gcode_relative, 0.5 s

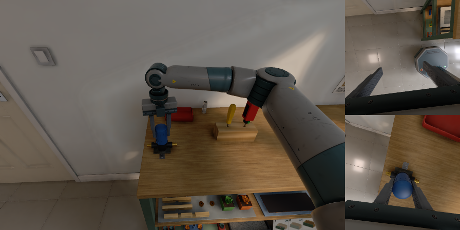R 596 -6 99, 0 0 -100, 7 -100 0, 51. L 343 478 287, 0 0 -100, 0 -100 0, 128. Base. Head -6 36. Camera 143 -7 522, 81 -9 -58, -10 -99 0

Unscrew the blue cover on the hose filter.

T1 G91 G1 X-0.2 Y-0.5 Z0.3 A-0.2 B-0.1 C46.2 S40.8
